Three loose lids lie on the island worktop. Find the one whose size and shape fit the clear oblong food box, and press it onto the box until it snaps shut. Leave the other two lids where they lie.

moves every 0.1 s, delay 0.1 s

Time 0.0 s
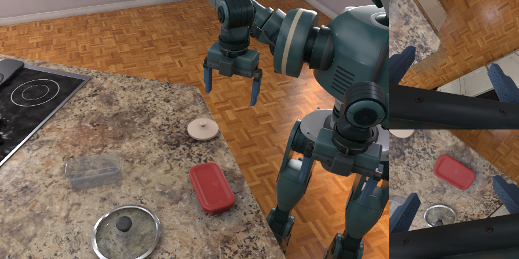C542 R519631428500600499589500454110e501580501 L567645367499600501589501454110e640596349

hold
R499503500500504500500
R497507499501510500500
R495512498502517499500
R493517498502524498500
R492519498502528498500
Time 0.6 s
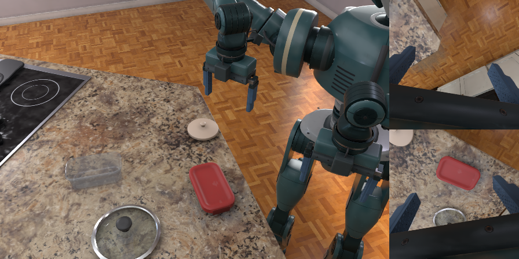C542 R517635428501600501578500438110e501580501 L567645367499600501589501454110e640596349

R492520497502530498500
R493520497502530497500
R493520497502530497500
R493520497502529497500
R494521496501529497500e500497496
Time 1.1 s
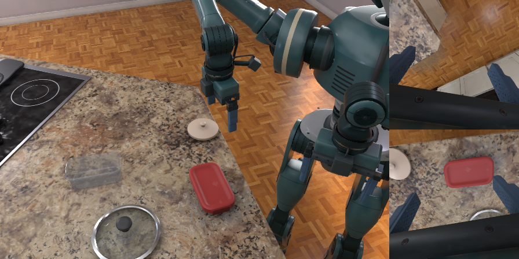C542 R513646426507600503534500406110e500579498 L567645367499600501589501454110e640596349

R494521496500529497500
R494520496500530498500
R494520496500529497500
R494521496500529497500
R495521495499529497500
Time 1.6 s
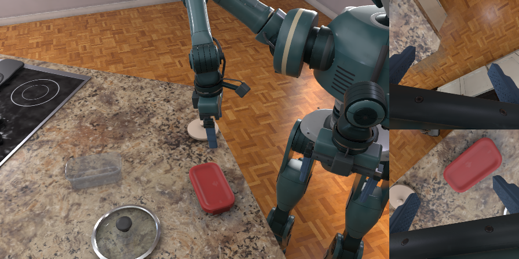C542 R510657424514599497480500402110e500579497 L567645367499600501589501454110e640596349

R495521495498530497500
R495521495498530497500e500498497
R496521495498529498500e501496495
R496521495498529498500e500496493
R497522495498530498500e500496492
